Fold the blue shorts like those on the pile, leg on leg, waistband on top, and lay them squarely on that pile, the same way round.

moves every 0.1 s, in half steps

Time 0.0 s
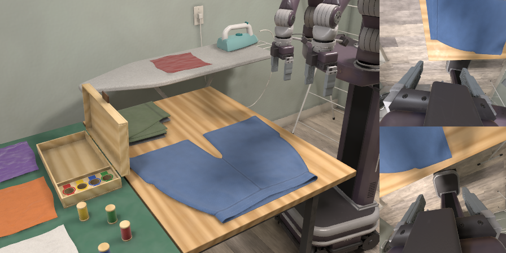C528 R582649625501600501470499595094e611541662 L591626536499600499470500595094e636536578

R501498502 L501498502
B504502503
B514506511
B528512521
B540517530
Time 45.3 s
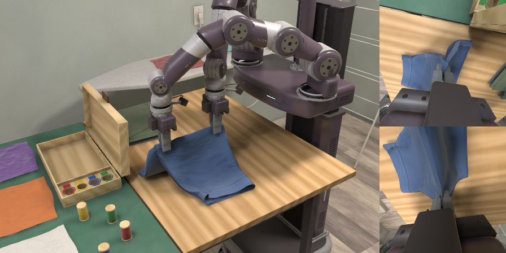C528 R509667545500600500450500587008e524549577 L465666519500600500450500587009e523572530

R506468501 L501466502
R503470503 L501468502
R503474503 L501474502
R503478503 L502478500
L502486500
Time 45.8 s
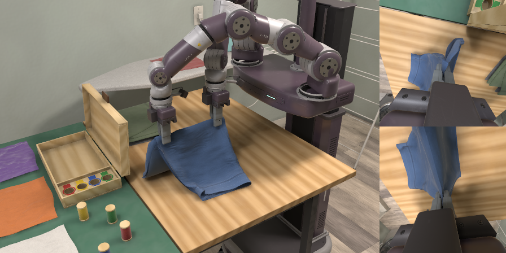C528 R510660545500600500450500587008e526545581 L466658519500600500450500587009e525568531

hold
R502498500
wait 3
R505494503 L503492503
R507488504 L505488505498500500500
R509484504500498500500 L509486506
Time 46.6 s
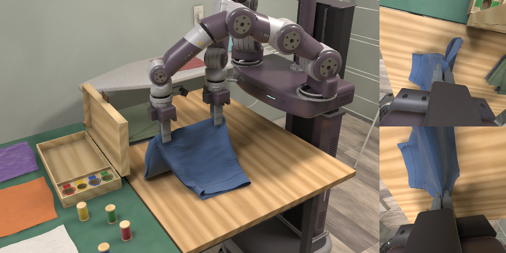C528 R510659545500600500450500587008e527544582 L466658519500600500450500587009e526567531

R511484507 L509484506500500500500
R512484509 L510482509
R512484509 L510482509
R512482511 L510482509
R512480511 L510480509
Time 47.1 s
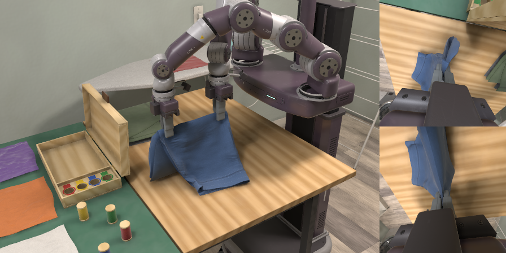C528 R513655547500600500450500586008e529541585 L469653521500600500450500587009e528563532

R511480515500498498500 L512478509500496500500
R510480517500494498500 L513478507500494500500
R507480520500490500500 L515478506500490500500
R506480526502486500500 L517478504500486502500
R503480530502482500500 L520478503498482501500
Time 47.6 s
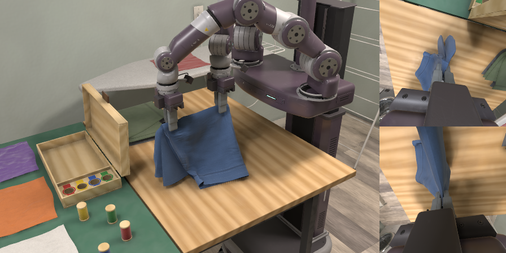C528 R514650551500600500444500583008e532537591 L472649523500600500444500583009e532558533

R502478532500482500500 L522476503498480500500
R500478533500480500500 L521478505500480500500
R500480533502478500500 L524478504500478500500
R497480534502478500500 L526478504500476500500
R495480536500476500500 L525478506500476500500
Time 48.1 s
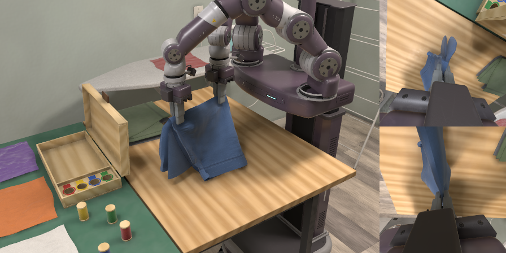C528 R514645560500600500429500570008e534533599 L478643524500600500429500570008e537552534

R494480540500474500500 L529480507500474500500
R492480541502472500500 L529478509498472500500
R490480541502472500500 L528478511498470500500
R490480541502472500500 L530480512500470500500
R488482540502472500500 L531482514500470500500
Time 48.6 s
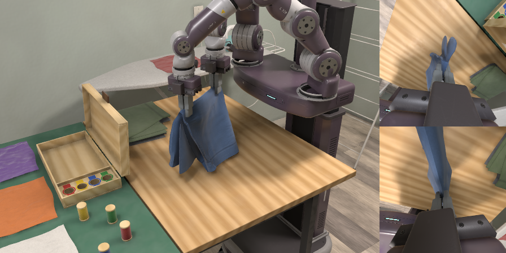C528 R511640570501600500414501550008e536530609 L485638526500600500414500551008e543545536

R485482542502470500500 L533482517500470500500
R483482541502470500500 L532482519498470500500
R482484539501470502500 L532482520499470498500
R480486538501470502500 L531482522500468498500
R480486538502470500500 L533484523500468500500
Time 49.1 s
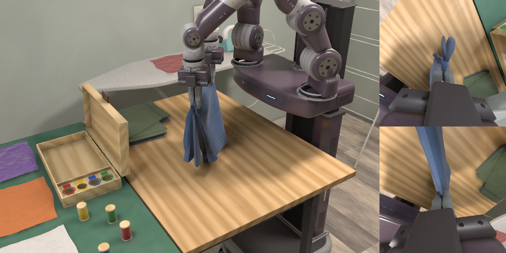C528 R506636579500600500404500527008e538528617 L492635531500600500404500528008e551540539

R480486538502470500500 L533486525498468500500
R480486536502470500500 L532486529498468500500
R479486536501470502500 L533486531500468500500
R477488533501470502500 L531488531500470500500
R478488531502470500500 L531488533500472500500
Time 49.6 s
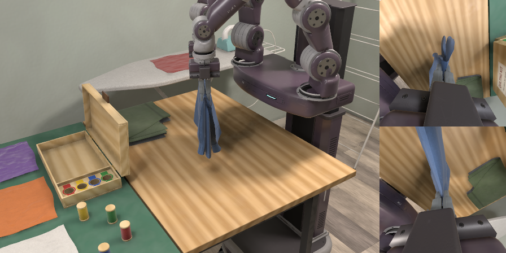C528 R500633589500600499400500500007e540527621 L500631538500600500400500500008e558536542

R478488530502472500500 L529488534500472498500
R478490530501474502500 L527490534499472498500
R481492528501474502500 L525490533498472500500
R481492526502474500500 L527492534500474500500
R481492524502476500500 L525492533500476500500
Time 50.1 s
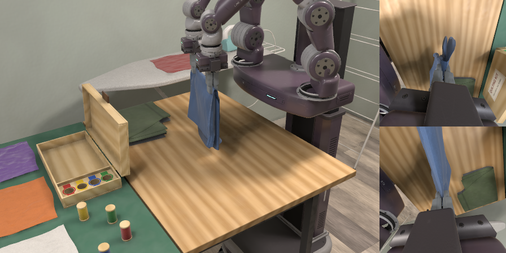C528 R494631597501600499404501472007e539527622 L507629548500600500404500473008e564533546

R482492522501478502500 L523494533500478498500
R484492521501480502500 L519494532500478498500
R485494519502482500500 L519494530499480498500
R487494517502482500500 L518494527498482500500
R488494515501484502500 L514496524500484500500
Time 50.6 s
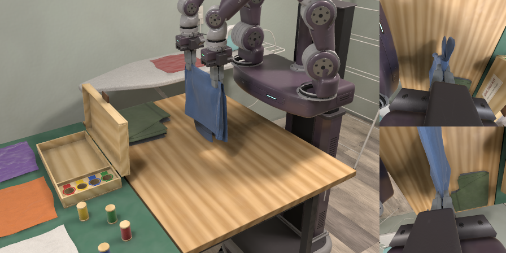C528 R489629602501600500411501455007e538527623 L511628557500600500410500456008e568532548

R491494512501488502500 L513496522500486498500
R494496507 L511498513
R497498503502498500500 L507498504498496500500
R500498500
hold
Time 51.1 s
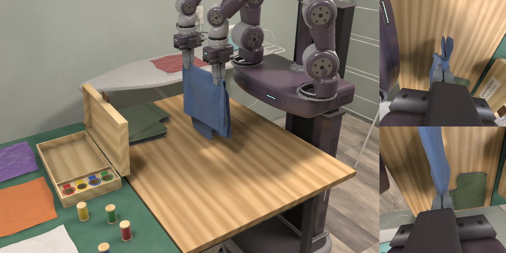C528 R488629604501600500413501450007e538527623 L512627560500600500413500450008e569531549

L505500497
hold
hold
hold
hold
